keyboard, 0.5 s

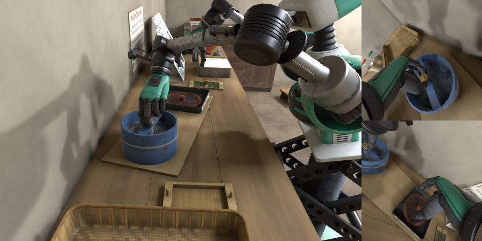R 44 273 963, 1 100 0, -100 1 2, 70, tips 15 4 124, 23 89 125, 7 89 125, -10 40 66, -21 39 59. L -85 370 688, 0 100 0, 28 0 96, 17, tips 15 -31 124, 24 -64 126, 6 -61 124, -10 -40 61, -21 -39 55. Base. Camera 486, 1 48 88, 100 -2 0

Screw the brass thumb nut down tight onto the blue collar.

L> a1 s1 e58 x15 thumb -1 6 4 index 1 -2 1 middle 0 -2 1 ring 0 -1 -3 little -1 -1 -3
